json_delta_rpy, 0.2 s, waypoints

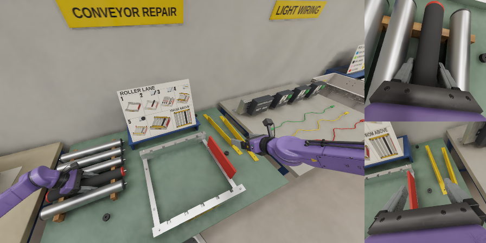R 513 -276 217, 72 26 -64, 34 -94 0, 94. L 352 465 26, 24 -53 -81, -91 -41 0, 60. Base. Camera 132 4 684, 72 3 -69, 4 -100 0

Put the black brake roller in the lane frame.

{"right": {"position": {"x": 0.1, "y": 0.0, "z": 0.0}}, "left": {"position": {"x": 0.1, "y": 0.0, "z": 0.0}, "grip": 0.35}}
